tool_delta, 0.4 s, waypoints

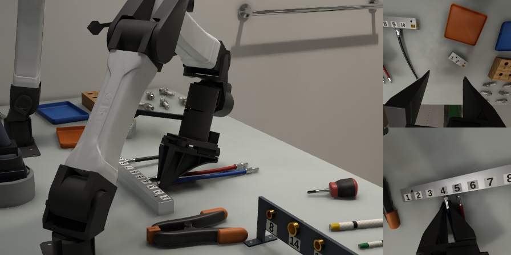R -48 457 1118, -21 94 -27, -46 15 88, 11. L -130 323 1419, -1 100 1, -34 -2 94, 75. Camera 1278, 1 30 95, 100 -2 0

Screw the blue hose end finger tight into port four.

R503503499488502496514 L500500500
